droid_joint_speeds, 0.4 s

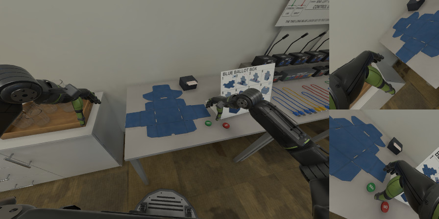R joints 46 50 -40 103 53 -69 18, 543 -243 109, 4 2 -100, 94 33 5, 82, tips 15 -2 124, 21 94 126, 4 96 125, -12 96 122, -28 97 106. L joints 31 70 -3 132 69 -96 41, 391 327 242, 0 0 -100, -100 0 0, 96, tips 15 12 123, 21 -106 124, 4 -106 125, -13 -107 122, -28 -104 102. Torso joints 363. Base. Head 3 46. Camera 102 5 572, 69 4 -72, 6 -100 0

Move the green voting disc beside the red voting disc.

[-0.11, -0.03, -0.03, 0.00, -0.18, 0.09, 0.15, 0.46, 0.003, 0.061, -0.002, 0.000, -0.030, 0.000, 0.000, -0.023, 0.000, 0.000, -0.026, 0.000, 0.002, -0.026, 0.004, 0.00, 0.00, 0.00, 0.00, 0.00, 0.00, 0.00, 0.00, 0.000, 0.000, 0.000, 0.000, 0.000, 0.000, 0.000, 0.000, 0.000, 0.000, 0.000, 0.000, 0.000, 0.000, 0.000, 0.000, 0.000, 0.000, 0.000, 0.00, 0.00]
